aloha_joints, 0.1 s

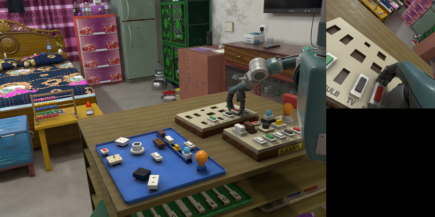R joints 86 120 -100 123 52 -54 61, 308 -537 66, 1 1 -100, 72 -69 1, 43, tips 15 17 124, 24 75 126, 6 75 125, -10 43 56, -22 42 51. Torso joints 595. Base. Camera 189 749 528, 32 -89 -33, -95 -32 -6
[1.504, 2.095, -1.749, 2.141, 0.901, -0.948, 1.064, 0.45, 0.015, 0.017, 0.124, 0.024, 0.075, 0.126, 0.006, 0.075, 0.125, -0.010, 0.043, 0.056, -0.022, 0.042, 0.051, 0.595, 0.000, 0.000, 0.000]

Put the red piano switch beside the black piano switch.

[1.501, 2.090, -1.773, 2.136, 0.877, -0.929, 1.083, 0.30, 0.017, 0.034, 0.121, 0.024, 0.066, 0.124, 0.005, 0.066, 0.122, -0.010, 0.043, 0.056, -0.021, 0.042, 0.051, 0.595, 0.000, 0.000, 0.000]
